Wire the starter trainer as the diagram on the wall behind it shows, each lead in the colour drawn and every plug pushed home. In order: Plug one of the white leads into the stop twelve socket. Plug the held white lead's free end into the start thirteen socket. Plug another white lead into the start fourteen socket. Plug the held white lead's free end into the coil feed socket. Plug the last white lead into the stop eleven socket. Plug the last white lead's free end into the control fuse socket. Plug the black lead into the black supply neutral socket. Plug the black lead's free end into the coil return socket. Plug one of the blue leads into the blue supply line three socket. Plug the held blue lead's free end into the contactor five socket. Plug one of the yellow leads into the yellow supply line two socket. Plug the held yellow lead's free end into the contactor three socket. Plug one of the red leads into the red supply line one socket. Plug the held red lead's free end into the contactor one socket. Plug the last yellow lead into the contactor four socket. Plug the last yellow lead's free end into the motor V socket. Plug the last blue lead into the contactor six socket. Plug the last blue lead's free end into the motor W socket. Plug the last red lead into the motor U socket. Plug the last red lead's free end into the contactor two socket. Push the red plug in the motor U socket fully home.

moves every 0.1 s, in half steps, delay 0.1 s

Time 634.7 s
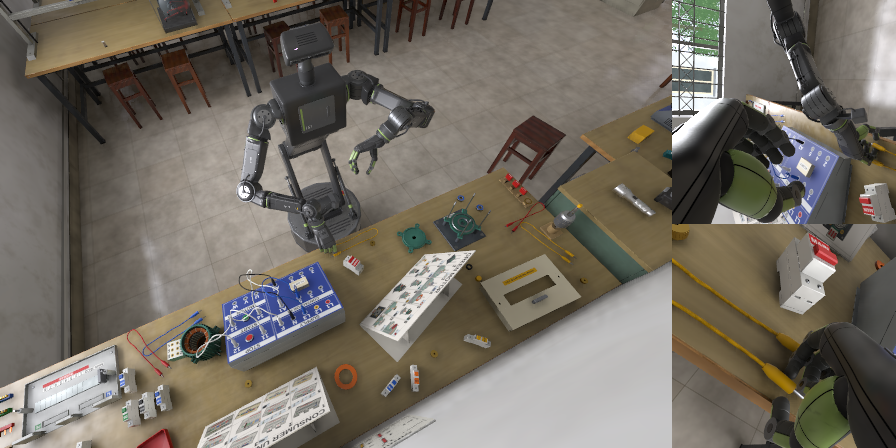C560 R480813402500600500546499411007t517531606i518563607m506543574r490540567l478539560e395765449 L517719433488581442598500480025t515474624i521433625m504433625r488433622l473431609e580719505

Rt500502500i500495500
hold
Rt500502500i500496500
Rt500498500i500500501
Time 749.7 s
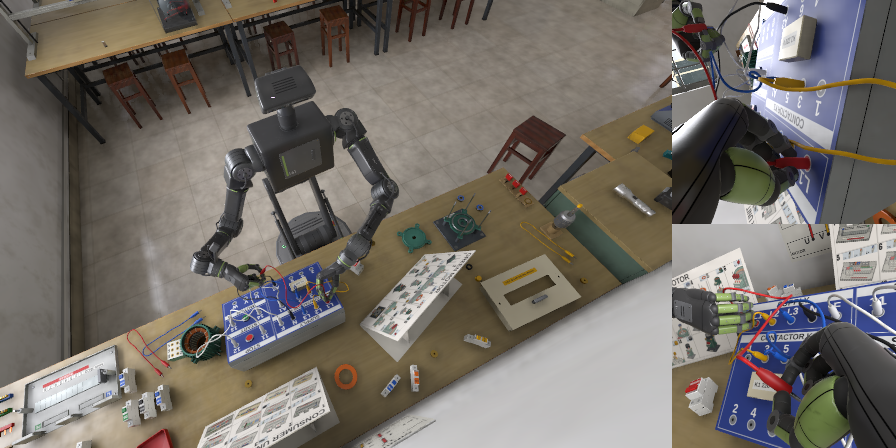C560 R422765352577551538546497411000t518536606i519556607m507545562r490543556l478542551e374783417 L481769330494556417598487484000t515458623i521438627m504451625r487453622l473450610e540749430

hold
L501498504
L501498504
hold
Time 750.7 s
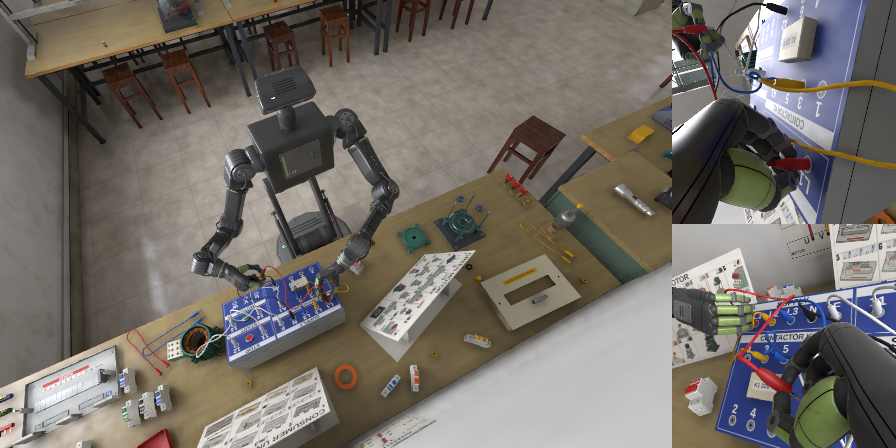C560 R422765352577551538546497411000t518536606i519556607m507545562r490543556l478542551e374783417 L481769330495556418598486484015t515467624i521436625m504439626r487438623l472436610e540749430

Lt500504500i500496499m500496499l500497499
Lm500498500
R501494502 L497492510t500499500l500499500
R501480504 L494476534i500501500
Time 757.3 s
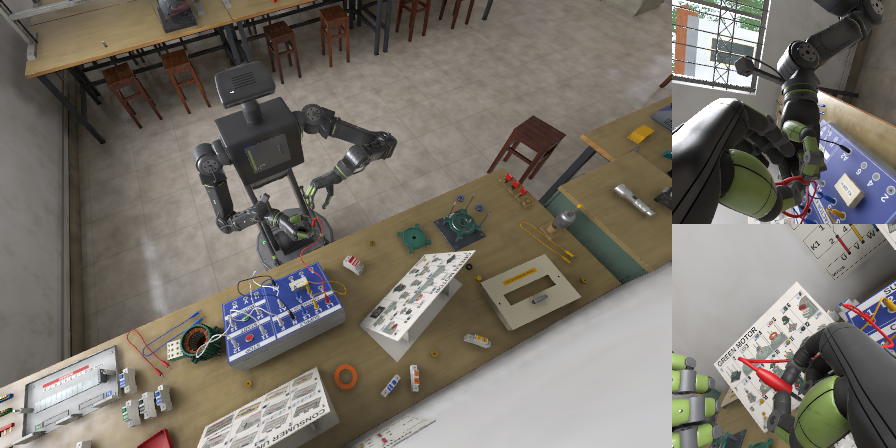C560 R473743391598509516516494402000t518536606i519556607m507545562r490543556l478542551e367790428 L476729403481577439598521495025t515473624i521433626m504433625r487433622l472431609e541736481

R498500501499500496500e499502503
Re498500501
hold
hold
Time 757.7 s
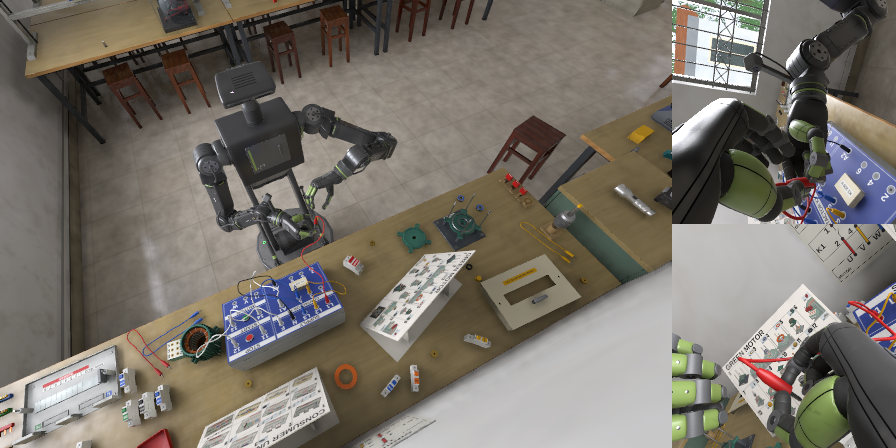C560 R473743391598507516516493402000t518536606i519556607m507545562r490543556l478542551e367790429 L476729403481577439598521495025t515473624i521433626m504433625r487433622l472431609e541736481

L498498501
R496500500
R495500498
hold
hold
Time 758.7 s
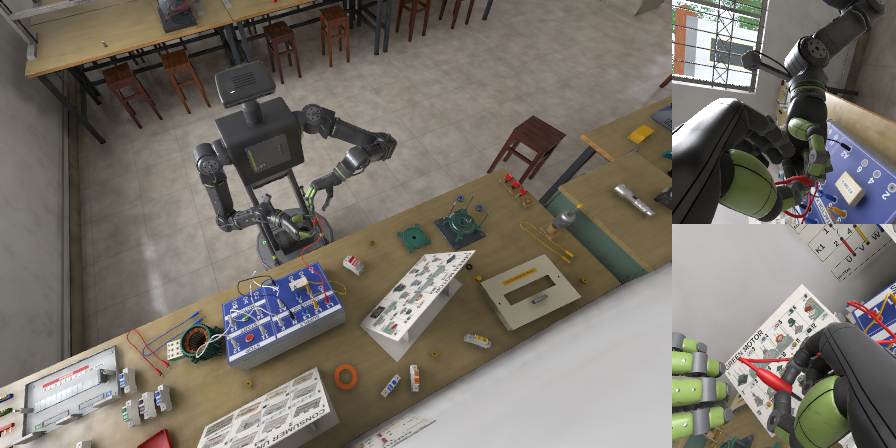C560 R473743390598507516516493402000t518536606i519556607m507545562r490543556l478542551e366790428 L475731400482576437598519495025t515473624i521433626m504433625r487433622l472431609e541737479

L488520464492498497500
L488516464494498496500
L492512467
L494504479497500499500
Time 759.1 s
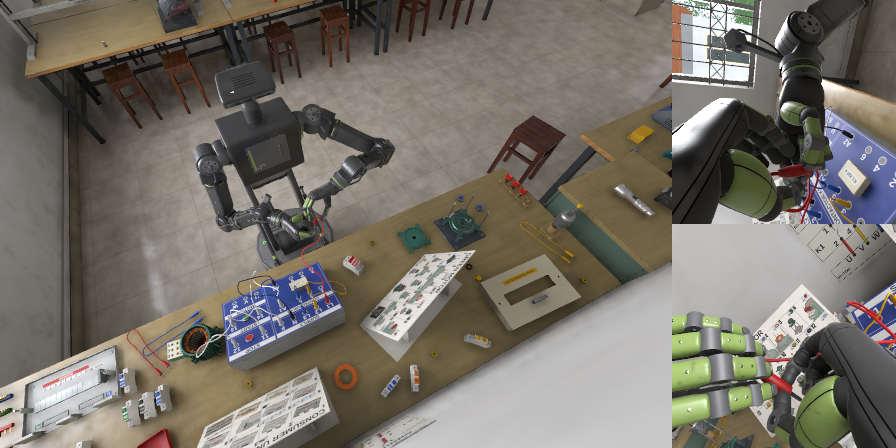C560 R473743390598507516516493402000t518536606i519556607m507545562r490543556l478542551e366790428 L473735391485574434599516495025t515473624i521433626m504433625r487433622l472431609e538739474

hold
hold
L499498503
hold
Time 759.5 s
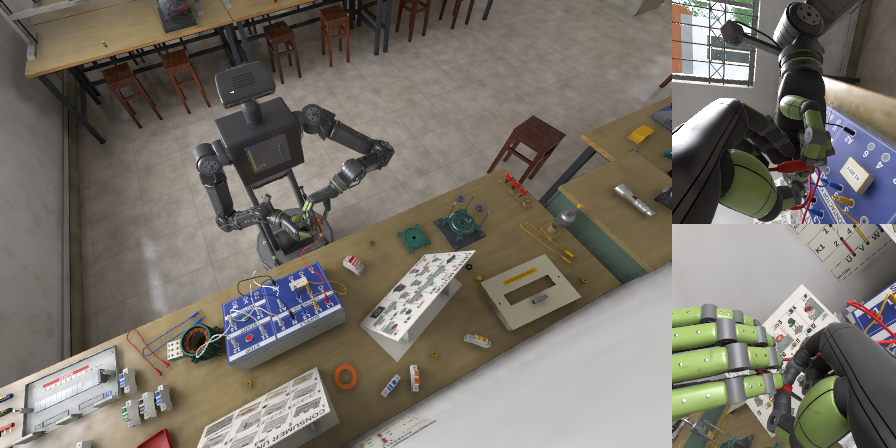C560 R473743390598507516516493402000t518536606i519556607m507545562r490543556l478542551e366790429 L473736391485573433599516495025t515473624i521433626m504433625r487433622l472431609e538740473

hold
hold
L496500500
hold
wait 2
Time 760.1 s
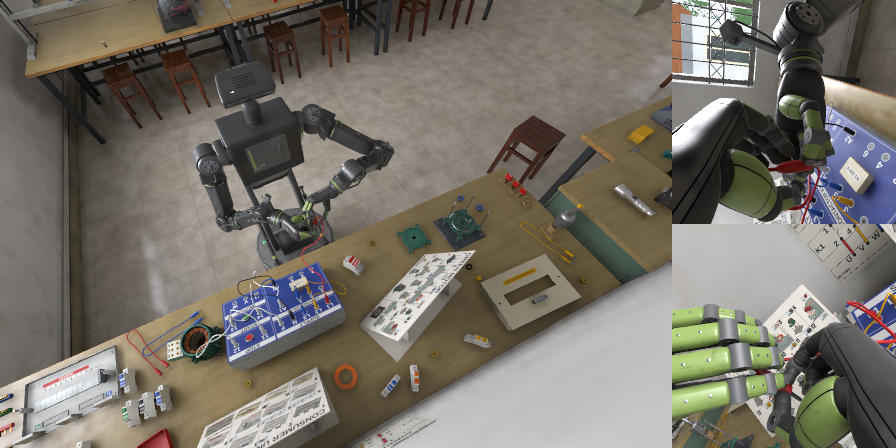C560 R473743390598507516516493402000t518536606i519556607m507545562r490543556l478542551e366790428 L473736390485573434599516495025t515473624i521433626m504433625r487433622l472431609e538740473

L497498503
L495498504t500496500i500506500m500505500r500505500l500505500
hold
Lt500496500i500506500m500505500r500505500l500505500
Lt500496500i500506500m500505500r500505500l500506500
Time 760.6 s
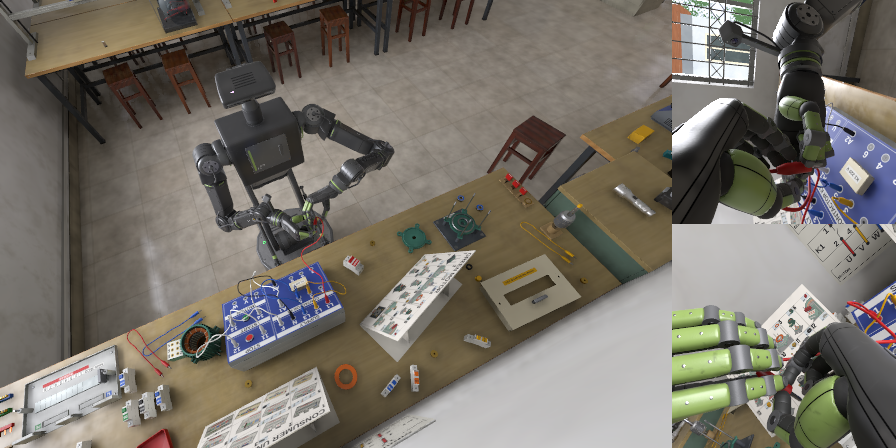C560 R473743390598507516516493402000t518536606i519556607m507545562r490543556l478542551e366790428 L473736391485573433599516495016t515469624i521439626m504438625r487437622l472436609e538740473

Li500506500m500505500r500505500l500506500
Lt500496500i500506500m500505500r500505500l500506500
Lt500496500i500501499m500505500r500505500l500506500
Lt500501500m500505500r500505500l500506500
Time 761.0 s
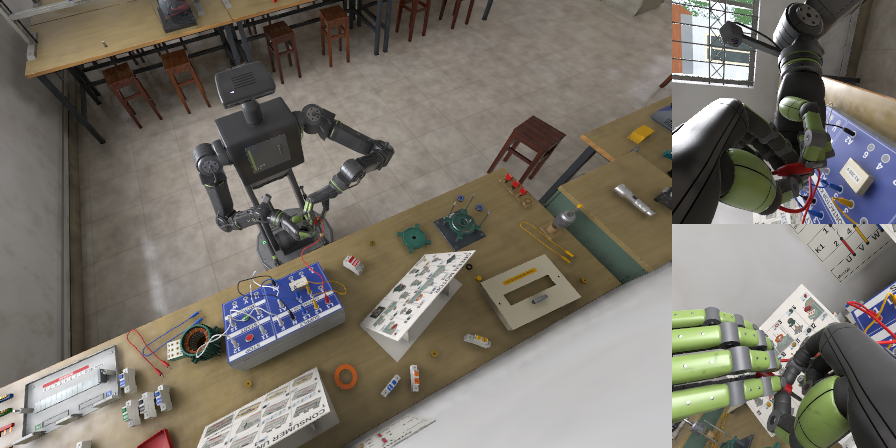C560 R473743390598507516516493402000t518536606i519556607m507545562r490543556l478542551e366790428 L473736391485573434599516495008t515466625i521443626m504444625r487443622l472443609e538740473

Lt500501500m500505500r500505500
Lt500495499i500505499m500500499r500505500l500503500
Lt501486496i500509498m500501498
Lt501483495i499511497m500502498
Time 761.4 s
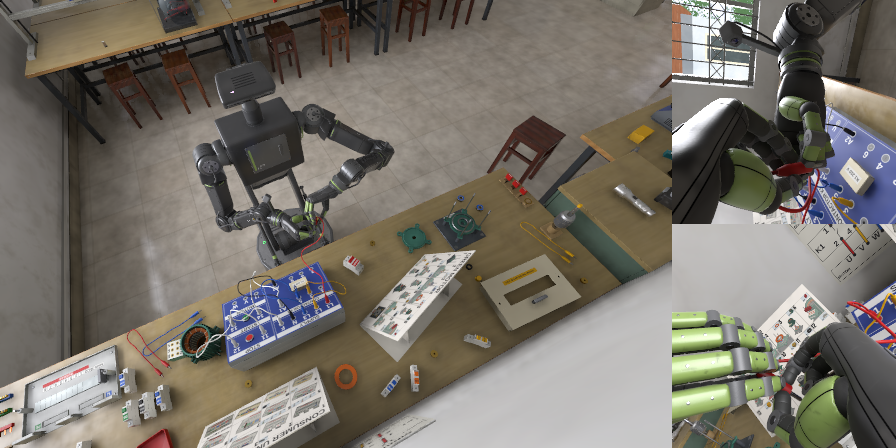C560 R473743390598507516516493402000t518536606i519556607m507545562r490543556l478542551e366790428 L473736391485573434599516495005t515465624i521443626m504446625r487449622l472448610e538740473

Lt501486495
Li499512496m500504499r500501500l500501500
Lt502487495m501504498
hold
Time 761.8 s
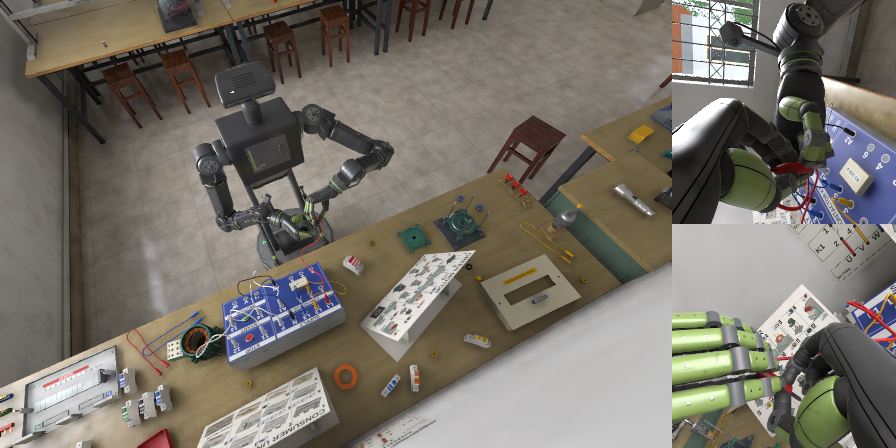C560 R473743390598507516516493402000t518536606i519556607m507545562r490543556l478542551e366790428 L473736391485573434599516495003t515463624i522443626m504447625r487450622l472448610e538740473

Lt502486495
Rt501508496i501492496 Li498512495
Rt500503499i500497499
Rt500499500i500501500
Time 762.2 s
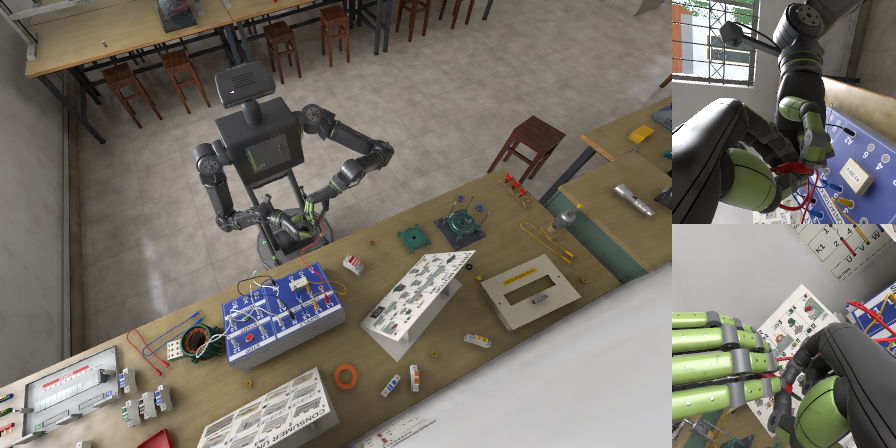C560 R473743390598507516516493402000t517536606i518557608m507545562r490543556l478542551e366790428 L473736391485573434599516495004t515464624i521443626m505447625r487451622l472449610e538740473

Rt501497500i500503500
Rt501495500i500504499
Rt500492499i499508499m500499505r500498504l501498502 Lt501487496m500503499
Rt500494501i499509499m500499506r500499504l500499503
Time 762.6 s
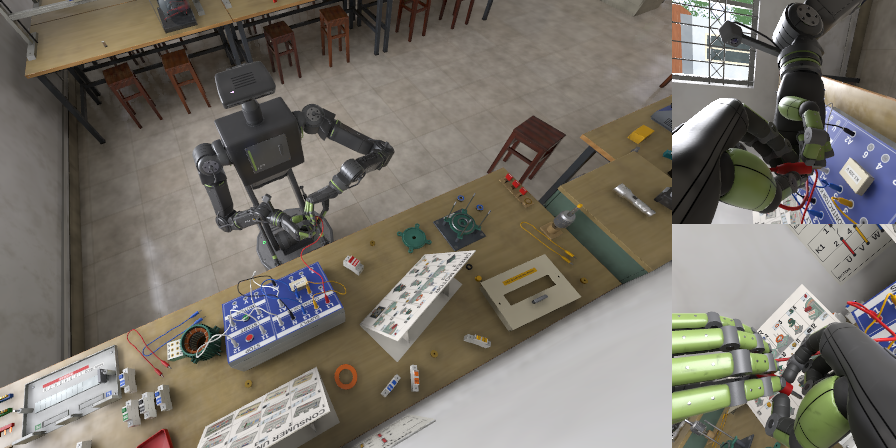C560 R473743390598507516516493402008t518531606i518562607m507545563r490542556l478541551e366790428 L473736391485573434599516495004t515464624i521443626m505447624r487451622l472449610e538740473

Rt499497500i499505500m500500506r500498507l501498506
R496500501i500501501m500500506
R489508500m500500505r500500504l500500503
R480518497i500499500m500499504r500500502l500500502
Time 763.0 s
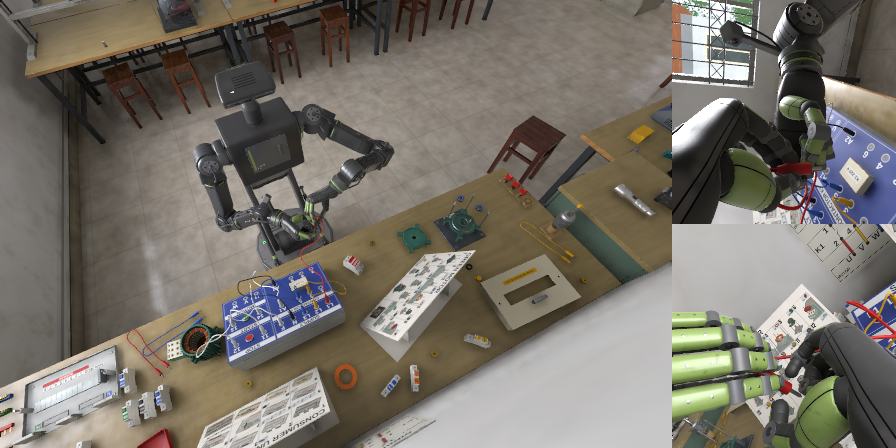C560 R472744390598507516516493402013t517528606i518567608m507544572r490540563l479539557e365790429 L473736391485573433599516495004t515464624i521444626m504447625r487451622l472449610e538740473

R466518494501500502500i500499500r500500502l500500502
R451512489501500504500r500500502
R438506483503500507500
R434500472504500516500r500500501 L494498496499500498500
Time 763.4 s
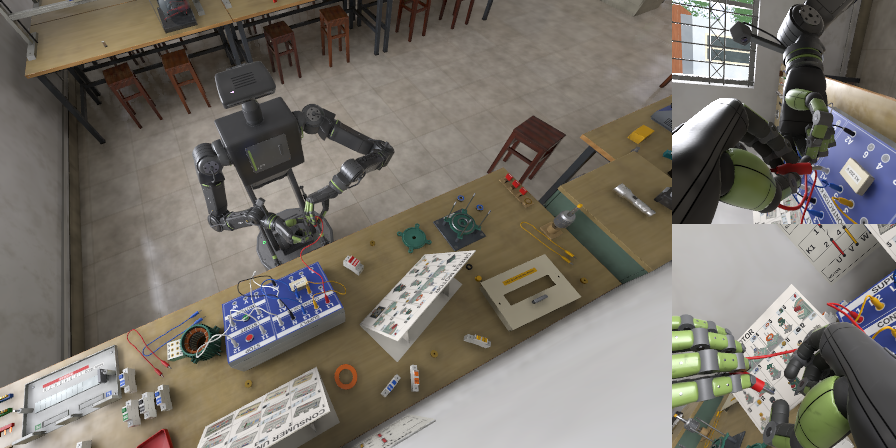C560 R465747388598509516516494402012t517528606i517566608m507543574r490541565l478539559e357789429 L473736391485573433599516495004t515464624i521444626m504447625r487451622l472449610e538740473

R440496461506498528500 L484502463492504495500t503486496m500502499
R449492451510498537500 L475510428486506490500
R453496445511498545500 L476524413482508487500
R455500444510498548500 L483540416482508487500t503484494i499513495
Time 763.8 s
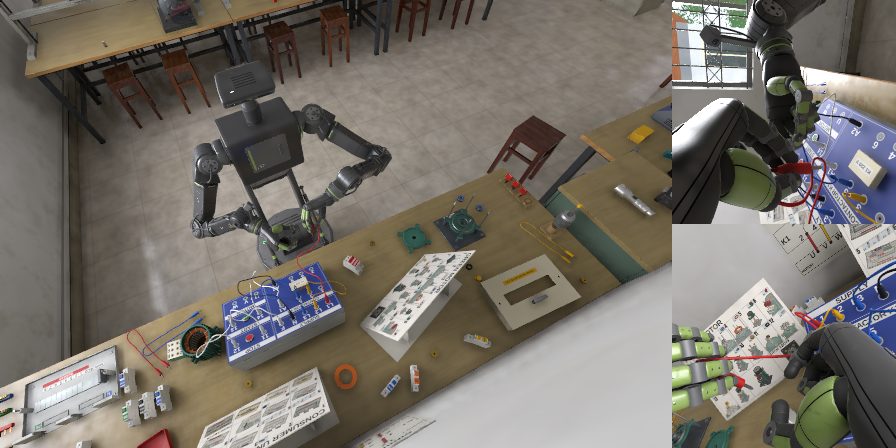C560 R451748378592533518518505402012t517528606i518566608m507543574r490540566l479539559e343777409 L469739378486568428599509490004t515464624i521443626m504447625r487451622l472449610e533741463

R450508446507496547500 L494556427483506489500t503482493i499514494m500503498
R441516452506492543500 L502568437485504489500t503480492i499515494
R429530459500486534500 L507578444486504490500
R420544468495482521500 L511582449486504492500t503482493i500516494
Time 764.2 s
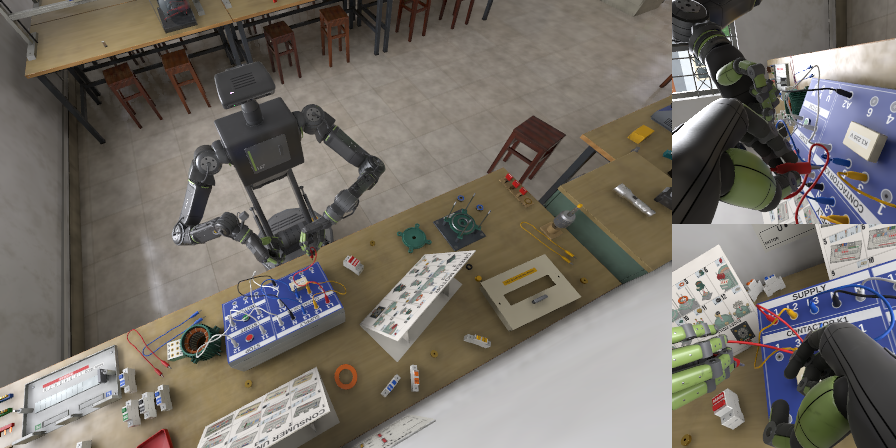C560 R438754367577559525521514403012t517528606i518566608m507543574r490540566l479539559e333762398 L469753362488561422599500485003t515463624i520443626m504447625r487451622l472449610e526748457

R416558487491476504500 L513582456489504493500m500504499e476530494
R420566503489474487500e394458575 L514576463492504495500e478524493
R430562514487476477500e407450571 L512558474494502496500
R442556518486478475500e437470565 L509544484497500497500
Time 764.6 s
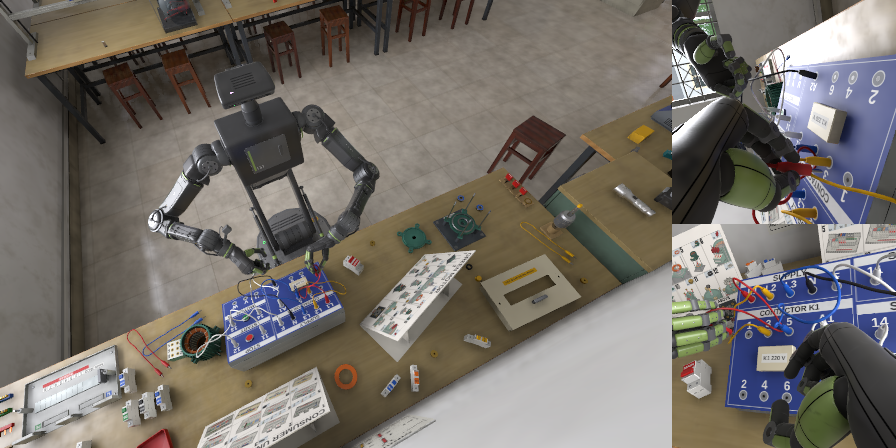C560 R421767366574557535539506408012t517528606i518566608m507543574r490540566l479539559e312752411 L471769354488557419598495482001t514462623i523443626m504447625r487451622l472449610e521754456

R454544515489484476500e474512561 L510528488497500499500
R476524509492492486500 L506516493
Lt505483494i497517493
hold
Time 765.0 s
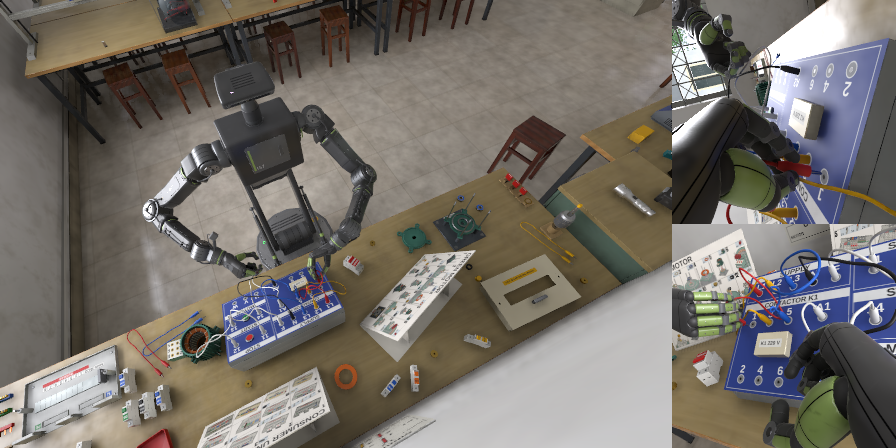C560 R415773368577551538546496411012t517528606i518566608m507543574r490540566l479539559e308754420 L472773352488557418598495482001t514462623i522443626m504448625r487451622l472449610e520755455

hold
R501498504
hold
R504498505 L501496504
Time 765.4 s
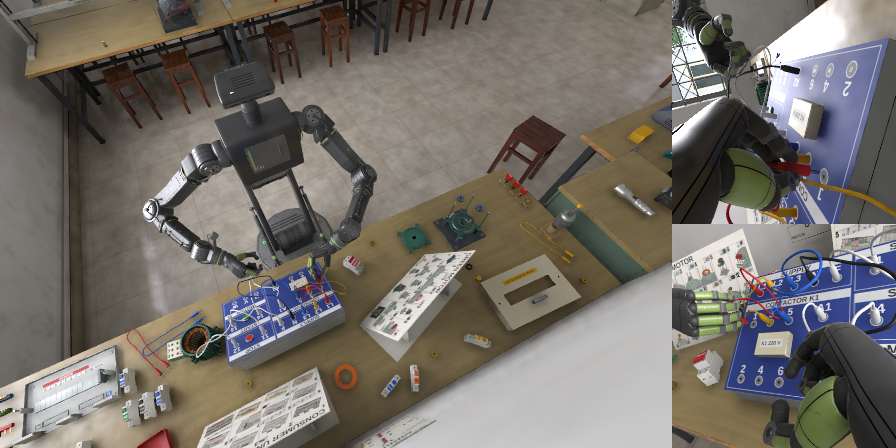C560 R415773368577551538546496411012t517528606i518566608m507543574r490540566l479539559e308754420 L472773352488557418598495482001t514462624i521443626m504448625r487451622l472449610e520755455

R504496505
L503496503
Lt506483493i499518492m501501499
L501498504
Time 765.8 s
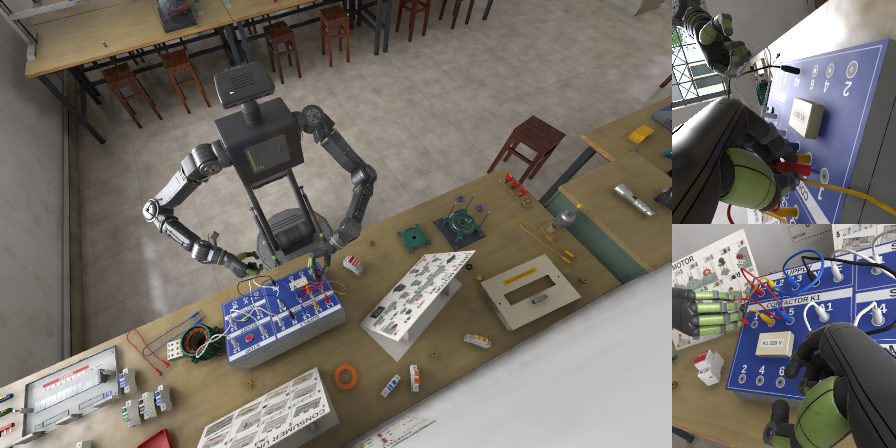C560 R416773369577551538546496411012t517528606i518566608m507543574r490540566l479539559e308754419 L472773352488557418598495482001t514462624i521443626m504448625r487451622l472449610e520755455

hold
Lt504487495i500516494
R501498504 L501498502i500517493m500500501
Lt502487495i500518492
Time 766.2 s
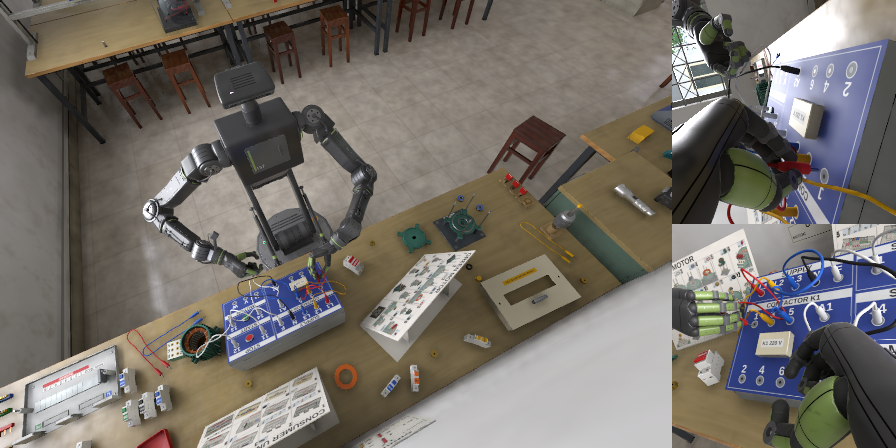C560 R416773369577551538546496411012t517528606i518566608m507543574r490540566l479539559e308754419 L472773352488557418598495482002t517462624i521442626m504448625r487451622l472449610e520755456

L499496498503498497500i499518493
L499494492511494494500
L498494488515492490500t502485495m500501498
L497494486519492488500
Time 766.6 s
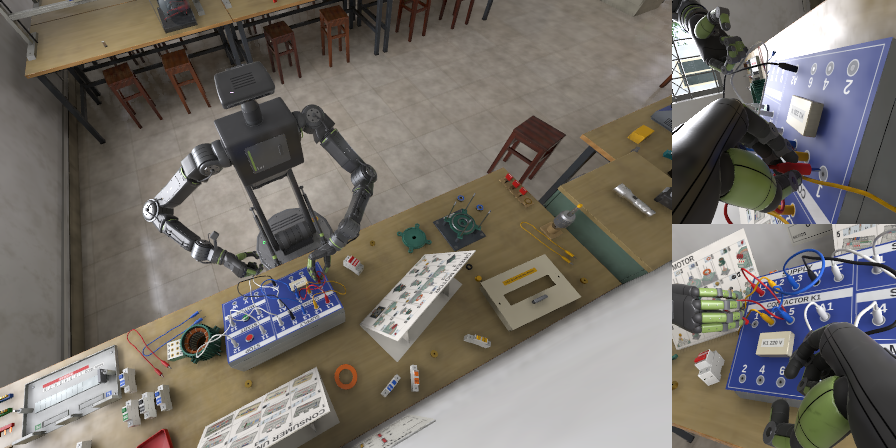C560 R416773369577551538546496411012t517528606i518566608m507543574r490540566l479539559e308754419 L472773350493562422598492485002t516463624i520443626m504448625r487451622l472449610e519752452

L498496490514494492500
L500500496507498497500t503484494
L502504499t503483494i499517493
L502504499500500500500
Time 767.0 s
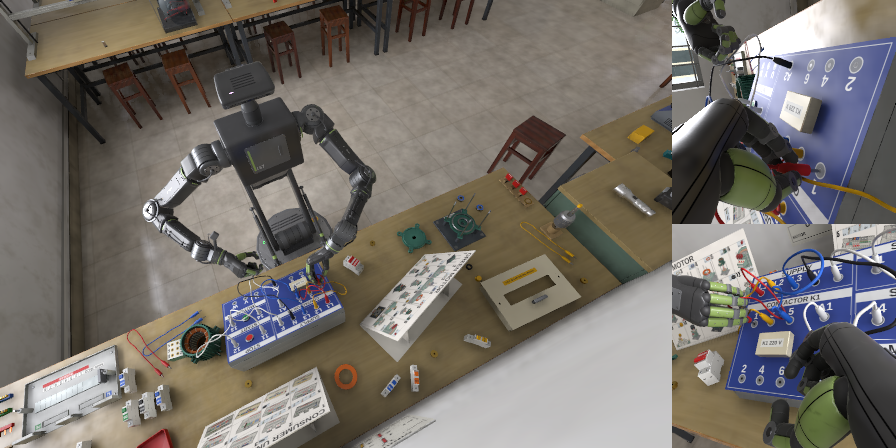C560 R416773369577551538546496411012t517528606i518566608m507543574r490540566l479539559e308754419 L472773348497568427598489486003t516463624i520443626m504447625r487451622l472449610e518749448

Lt502480492i500515495m500505498r500501500l500501500
L501500502
hold
hold
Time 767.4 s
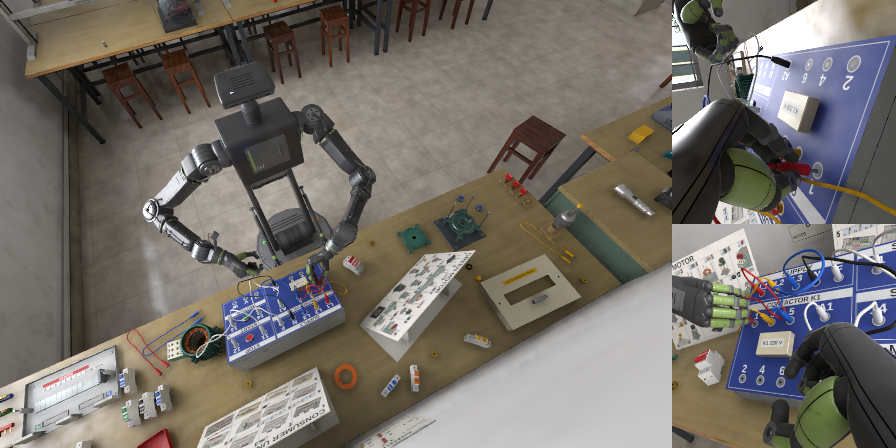C560 R416773369577551538546496411012t517528606i518566608m507543574r490540566l479539559e308754419 L472774348498568427599489487001t515461623i522442627m503448625r487452622l472450610e518749448

hold
hold
hold
L503498501
hold
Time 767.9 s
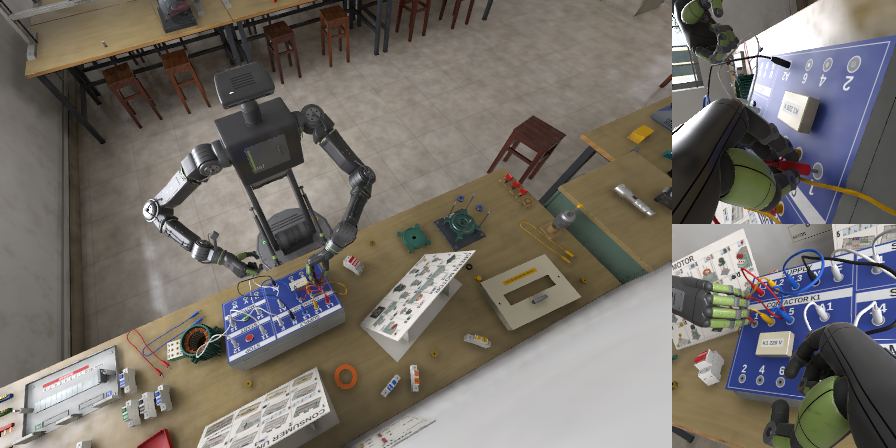C560 R416773369577551538546496411012t517528606i518566608m507543574r490540566l479539559e308754419 L472774348497568427599489487001t515461623i522442627m503449624r487452622l472450610e518749448

L503498501
Lt502481493i498517493m501504498r500501500l500501500
hold
hold
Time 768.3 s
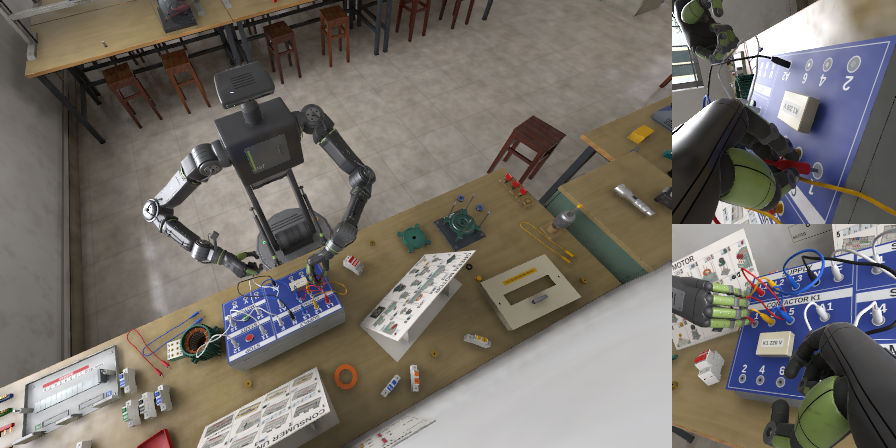C560 R416773369577551538546496411012t517528606i518566608m507543574r490540566l479539559e308754419 L472774348497568427599489487000t515459623i522441627m504449624r487452622l472450610e518749448

L508506499500502506500
L514514497498506511500
L513520495499504509500
L511522494
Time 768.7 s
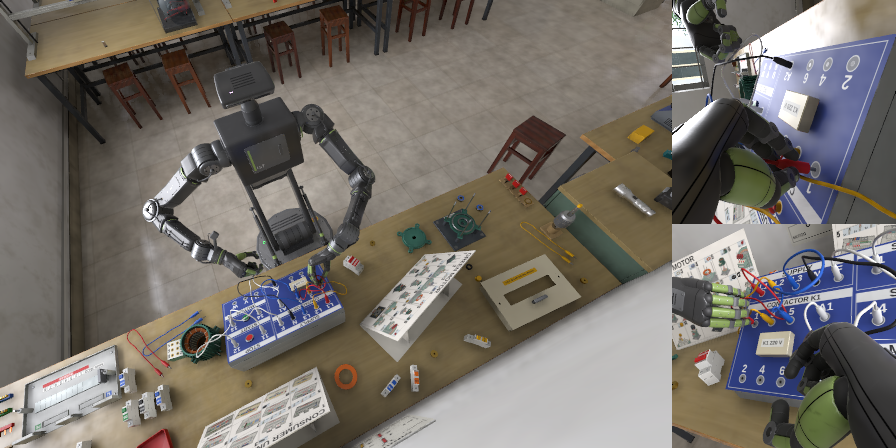C560 R416773369577551538546496411012t517528606i518566608m507543574r490540566l479539559e308754419 L474776348492568427599495484000t515459623i522440627m504449624r487453622l472451610e517751448

L510520492
L510524492
L510524492
L510518492
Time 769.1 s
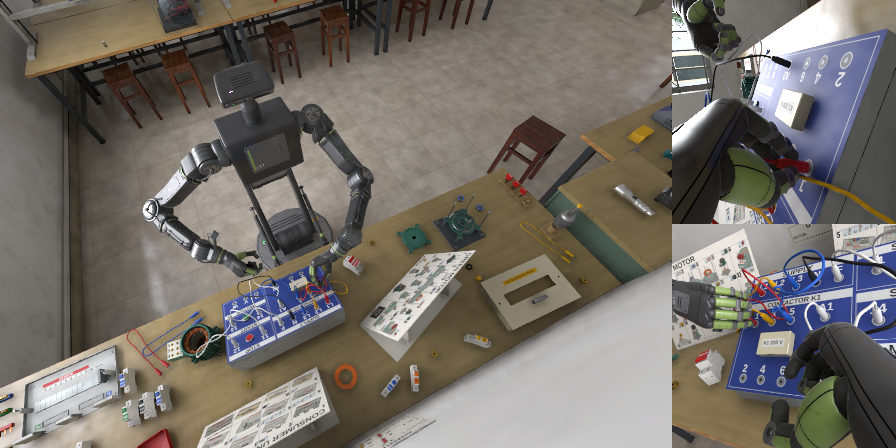C560 R415773369577551538546496411012t517528606i518566608m507543574r490540566l479539559e308754419 L474777347491567427599496484000t515458623i522440627m504448624r487453622l472451610e516751448

L512518491
L513520489
L510522492
L507526495
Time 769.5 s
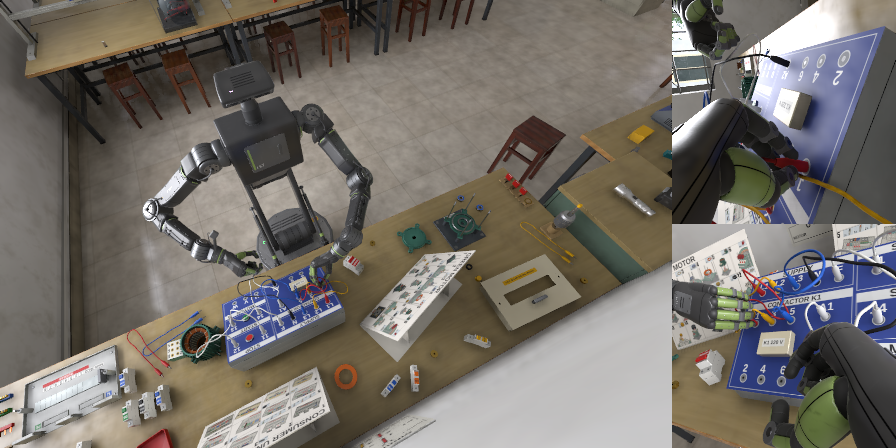C560 R415773370577551538546496411012t517528606i518566608m507543574r490540566l479539559e308754419 L474777347490567427599496483000t515457623i522439627m504448625r487453622l472451610e515751447

L508526493
L508524493
L505512496
L501502502
